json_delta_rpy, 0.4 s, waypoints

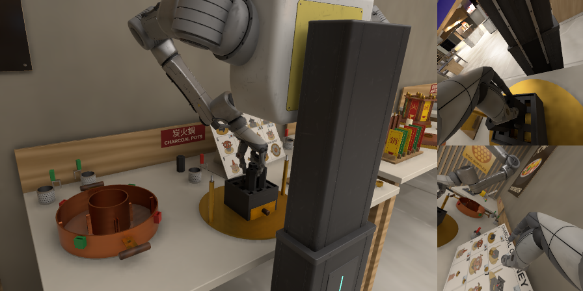R 544 -363 320, 11 41 -91, 24 87 42, 22, tips 14 24 134, 16 77 136, 7 46 80, -11 44 71. L 210 -40 160, 0 -1 -100, 87 50 -1, 15, tips 15 -28 133, 16 -70 135, 7 -48 68, -11 -46 60. Base. Camera -475 583 577, 77 -54 -34, -57 -82 3

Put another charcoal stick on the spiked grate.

{"right": {"position": {"x": -0.1, "y": 0.0, "z": 0.0}, "thumb": {"thumb_x": 0.0, "thumb_y": -0.5, "thumb_z": 0.0}, "index": {"index_x": -0.1, "index_y": -1.1, "index_z": -0.1}, "middle": {"middle_x": -0.1, "middle_y": 0.3, "middle_z": -0.6}, "ring": {"ring_x": 0.0, "ring_y": -0.4, "ring_z": -0.8}}, "left": {"position": {"x": -0.3, "y": -0.1, "z": -2.9}, "grip": 0.01, "thumb": {"thumb_x": 0.0, "thumb_y": 1.1, "thumb_z": -0.1}, "index": {"index_x": 0.0, "index_y": 1.2, "index_z": -0.1}, "middle": {"middle_x": -0.1, "middle_y": 0.6, "middle_z": 0.4}, "ring": {"ring_x": 0.0, "ring_y": 0.7, "ring_z": 0.5}}, "base": {"forward": -0.2, "left": 0.0, "turn_left": 0.0}}
